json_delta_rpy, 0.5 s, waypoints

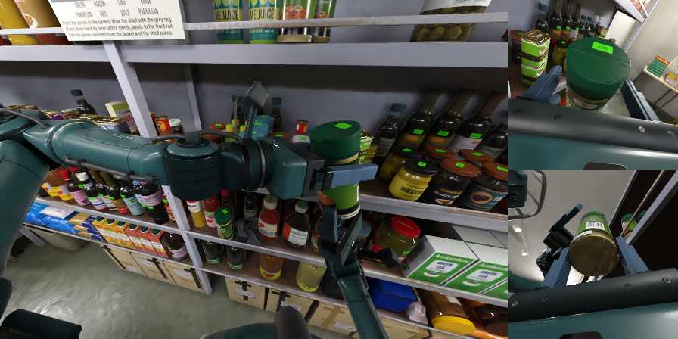R 359 -97 1218, 2 29 96, 83 -53 15, 65. L 360 -73 1303, 44 -89 -10, -87 -46 17, 90. Base. Head 10 35. Camera 116 15 1439, 81 14 -57, 17 -98 0

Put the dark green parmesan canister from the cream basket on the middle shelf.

{"right": {"position": {"x": -0.1, "y": 0.8, "z": 0.8}, "rotation": {"roll": 0.1, "pitch": 0.0, "yaw": 0.2}, "grip": 0.54}, "left": {"position": {"x": -0.5, "y": 8.6, "z": 24.3}, "rotation": {"roll": 10.6, "pitch": 5.6, "yaw": -1.1}}, "base": {"forward": -0.1, "left": 0.0, "turn_left": 0.0}}
